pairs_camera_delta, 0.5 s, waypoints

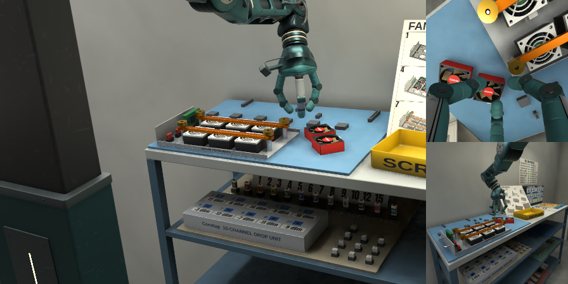R 215 -83 1509, 12 92 37, 3 -38 92, 37, tips 0 -26 152, 23 13 152, -23 13 152. Base. Camera 1444, -11 -93 -35

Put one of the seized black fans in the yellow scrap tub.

position x=+10 y=+0 z=-3 rotation rx=-8.0 ry=-52.6 rz=-19.0 grip=+1 thumb thumb_x=+0 thumb_y=-1 thumb_z=+0 index index_x=+0 index_y=+0 index_z=+0 middle middle_x=+0 middle_y=+1 middle_z=+0 | base forward=-1 left=+0 turn_left=+0.0
